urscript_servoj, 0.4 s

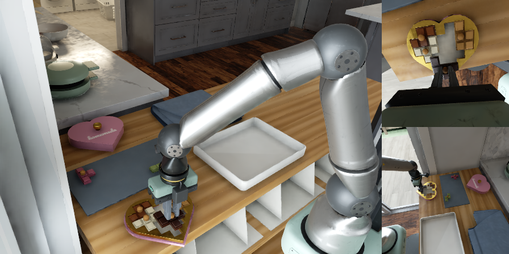R joints 39 17 0 116 0 47 60, 382 -276 65, 0 0 -100, -99 16 0, 13. Torso joints 463. Base. Camera 741 166 695, -57 -62 -54, -76 64 6
servoj([0.6722, 0.3002, -0.0072, 2.0175, 0.0023, 0.8200, 1.0514])
rq_move(224)
set_torso([0.463])
set_base([0.000, 0.000, 0.0000])

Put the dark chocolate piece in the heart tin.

servoj([0.6723, 0.3094, -0.0070, 2.0222, 0.0026, 0.8067, 1.0485])
rq_move(255)
set_base([0.000, 0.000, 0.0001])
